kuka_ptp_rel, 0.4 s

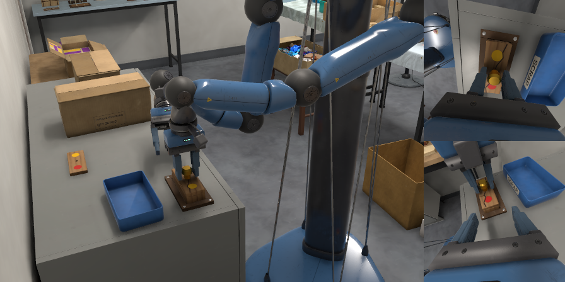R joints 52 1 126 60 -109 123, 424 -360 974, 66 48 -57, 58 -81 -1, 75. L joints -49 59 44 0 -103 -87, 506 -274 959, 0 0 -100, 70 -72 0, 35. Torso joints 637. Base. Camera 1356 215 1574, -79 -38 -47, -42 91 -4

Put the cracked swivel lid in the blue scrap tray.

L: PTP_REL {A1 -0.06, A2 0.09, A3 -0.07, A4 0.04, A5 -0.11, A6 9.06}
L: GRIP(14.8)
